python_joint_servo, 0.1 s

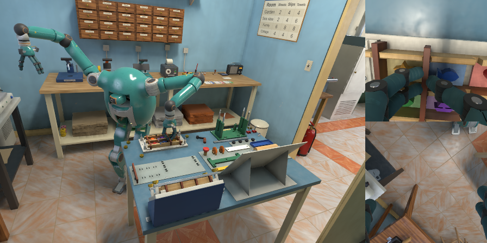R joints 29 144 -8 78 -38 100 85, 373 -481 407, 0 0 -100, 0 100 0, 126, tips 0 -75 146, 12 74 147, -12 74 147. L joints 98 124 -98 136 -89 67 -21, 280 432 61, -3 3 -100, 60 -80 -4, 2, tips 0 8 145, 12 -11 147, -12 -11 146. Torso joints 420. Base. Camera 1453 743 805, -88 -17 -45, -24 97 9
right.servo_j([0.501, 2.514, -0.136, 1.369, -0.666, 1.751, 1.483])
right.gripper.move(0.126)
right.move_thumb(0.000, -0.075, 0.146)
right.move_index(0.012, 0.074, 0.147)
right.move_middle(-0.012, 0.074, 0.147)
left.servo_j([1.714, 2.167, -1.712, 2.379, -1.551, 1.163, -0.369])
left.gripper.move(0.002)
left.move_thumb(0.000, 0.008, 0.145)
left.move_index(0.012, -0.011, 0.147)
left.move_middle(-0.012, -0.011, 0.146)
torso.move(0.420)
base.move(0.000, 0.000, 0.000)

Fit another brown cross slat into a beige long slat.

left.servo_j([1.697, 2.153, -1.727, 2.377, -1.575, 1.135, -0.358])
left.gripper.move(0.000)
left.move_thumb(0.000, -0.011, 0.134)
left.move_index(0.012, 0.007, 0.139)
left.move_middle(-0.012, 0.005, 0.138)
